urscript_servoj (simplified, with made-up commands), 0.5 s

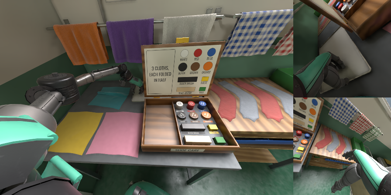R joints 50 113 -18 122 104 -69 24, 403 -377 340, 0 0 -100, 100 0 0, 96, tips 15 -12 123, 21 106 124, 4 106 125, -13 107 122, -28 104 102. L joints 84 51 -90 55 115 -56 -72, 617 375 20, 7 17 -98, -47 87 12, 33, tips 14 -16 125, 21 -61 124, 4 -68 125, -13 -62 122, -28 -64 109. Torso joints 234. Base. Head 26 35. Camera 137 38 492, 65 36 -67, 43 -90 -6
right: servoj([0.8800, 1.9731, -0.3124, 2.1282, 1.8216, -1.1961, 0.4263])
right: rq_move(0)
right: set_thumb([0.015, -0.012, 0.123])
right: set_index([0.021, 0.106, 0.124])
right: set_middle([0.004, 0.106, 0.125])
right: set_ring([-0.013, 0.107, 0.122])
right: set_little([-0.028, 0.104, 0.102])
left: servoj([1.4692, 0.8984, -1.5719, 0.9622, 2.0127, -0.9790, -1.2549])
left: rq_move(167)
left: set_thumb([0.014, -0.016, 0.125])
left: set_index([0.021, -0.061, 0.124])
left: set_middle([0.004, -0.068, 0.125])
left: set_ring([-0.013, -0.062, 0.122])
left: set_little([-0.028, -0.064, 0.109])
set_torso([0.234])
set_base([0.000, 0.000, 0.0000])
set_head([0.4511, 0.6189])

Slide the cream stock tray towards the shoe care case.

right: servoj([0.8708, 1.9680, -0.3043, 2.1237, 1.8186, -1.1986, 0.4272])
left: servoj([1.4657, 0.8240, -1.5708, 0.9488, 1.9793, -0.9542, -1.1924])
left: rq_move(206)
left: set_thumb([0.015, -0.023, 0.124])
left: set_index([0.021, -0.066, 0.125])
left: set_little([-0.028, -0.065, 0.109])
set_base([0.000, 0.000, -0.0002])
